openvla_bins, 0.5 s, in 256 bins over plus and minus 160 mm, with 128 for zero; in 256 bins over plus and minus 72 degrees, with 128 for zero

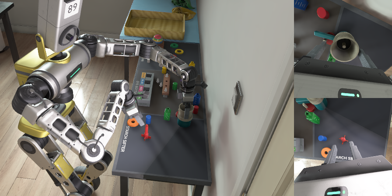R -29 97 1330, 39 68 62, 17 61 -77, 40. L 187 56 1449, -1 79 61, 3 61 -79, 100. Base. Camera 1022, 5 -78 -62

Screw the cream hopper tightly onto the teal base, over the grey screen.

128 128 128 128 128 128 93 131 127 125 129 120 126 233 128 128 128
